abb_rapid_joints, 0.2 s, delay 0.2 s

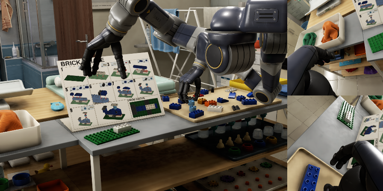R joints 62 41 -55 101 71 -99 -49, 432 -228 77, 0 1 -100, 38 93 1, 38, tips 15 20 124, 23 73 125, 6 74 125, -10 40 66, -22 39 60. L joints -24 101 60 115 -74 -112 -83, 400 333 292, 0 0 -100, -100 0 0, 96, tips 15 12 123, 21 -106 124, 4 -106 125, -13 -107 122, -28 -104 102. Torso joints 580. Base. Camera -284 1100 487, 57 -78 -25, -81 -58 -3
T_ROB_R: MoveAbsJ [61.9,41.2,-54.6,100.8,71.2,-98.8,-49.2], vmax, fine, tool0;
T_ROB_R: g_MoveTo 38.4;
T_ROB_R: Set_thumb [15.0,20.0,124.2];
T_ROB_R: Set_index [23.4,73.3,125.0];
T_ROB_R: Set_middle [6.2,73.6,125.3];
T_ROB_R: Set_ring [-10.1,40.5,66.2];
T_ROB_R: Set_little [-21.6,39.4,59.7];
T_ROB_L: MoveAbsJ [-24.4,101.0,59.7,115.1,-74.3,-112.0,-83.0], vmax, fine, tool0;
T_ROB_L: g_MoveTo 96.0;
T_ROB_L: Set_thumb [15.1,12.0,123.1];
T_ROB_L: Set_index [21.1,-105.7,124.2];
T_ROB_L: Set_middle [4.0,-106.2,125.3];
T_ROB_L: Set_ring [-12.5,-106.9,121.5];
T_ROB_L: Set_little [-28.1,-104.4,102.2];
Set_torso [579.8];
Set_base [0.0,0.0,0.0];

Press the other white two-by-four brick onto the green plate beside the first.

T_ROB_R: MoveAbsJ [70.2,50.9,-60.6,91.7,85.9,-105.2,-71.0], vmax, fine, tool0;
T_ROB_R: g_MoveTo 38.3;
T_ROB_R: Set_thumb [15.2,20.2,124.3];
T_ROB_R: Set_index [23.4,73.2,125.0];
T_ROB_R: Set_middle [6.1,73.5,125.4];
T_ROB_R: Set_ring [-10.2,40.2,65.5];
T_ROB_R: Set_little [-21.3,39.5,59.9];
T_ROB_L: MoveAbsJ [-24.4,100.9,59.7,115.1,-74.3,-111.9,-83.0], vmax, fine, tool0;
